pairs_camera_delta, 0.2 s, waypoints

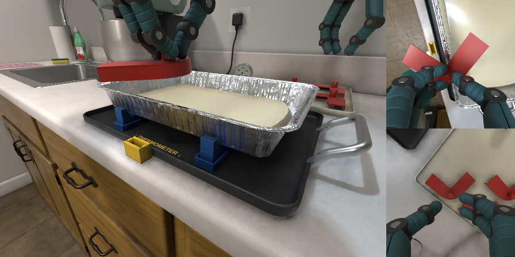R 316 -174 387, 0 90 44, -16 -43 89, 24, tips 0 -21 145, 12 20 146, -12 20 146. L -22 -91 193, -1 89 45, 78 -27 56, 3, tips 0 9 145, 12 -13 146, -12 -10 146. Base. Head 0 26. Camera 139, 0 -90 -43

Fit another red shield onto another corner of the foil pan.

R: position x=+5 y=+10 z=+5 rotation rx=+0.1 ry=+0.0 rz=-0.1 grip=+1 thumb thumb_x=+0 thumb_y=-1 thumb_z=+0 index index_x=+0 index_y=-1 index_z=-1 middle middle_x=+0 middle_y=+0 middle_z=+0 | L: position x=+0 y=+0 z=+0 grip=-3 thumb thumb_x=+0 thumb_y=-7 thumb_z=-3 index index_x=+0 index_y=+10 index_z=-4 middle middle_x=+0 middle_y=+4 middle_z=-2 | base forward=+0 left=+0 turn_left=+0.0 | head pan=+0.1 tilt=+0.0
